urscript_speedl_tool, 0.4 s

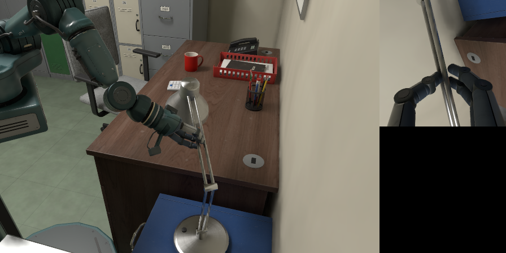R 32 436 573, 82 57 5, -50 67 55, 4, tips 0 -6 120, 10 13 125, -10 10 123. Camera 777, 1 56 83, 100 -2 0

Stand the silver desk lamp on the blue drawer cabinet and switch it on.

speedl(in_tool([-0.001, 0.000, 0.003, 0.00, 0.00, 0.00]), a=5)
rq_move(131)
set_thumb([0.000, -0.075, 0.003])
set_index([0.000, 0.036, -0.005])
set_middle([0.000, 0.041, 0.000])
